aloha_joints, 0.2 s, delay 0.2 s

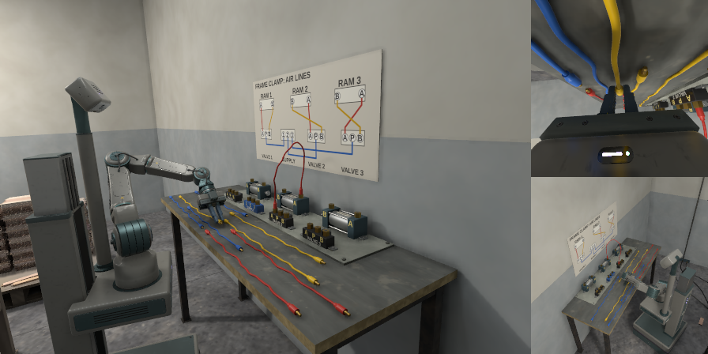R joints 71 -55 84 127 10 57 -99, 376 91 28, 19 -69 -70, 97 25 1, 14. Torso joints 288. Base. Camera 242 -1088 429, 27 94 -20, 96 -29 -4
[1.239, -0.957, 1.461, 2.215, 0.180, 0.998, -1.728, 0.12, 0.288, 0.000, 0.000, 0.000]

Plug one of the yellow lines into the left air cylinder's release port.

[1.224, -0.893, 1.314, 2.059, 0.278, 1.081, -1.648, 0.00, 0.288, 0.000, 0.000, 0.000]
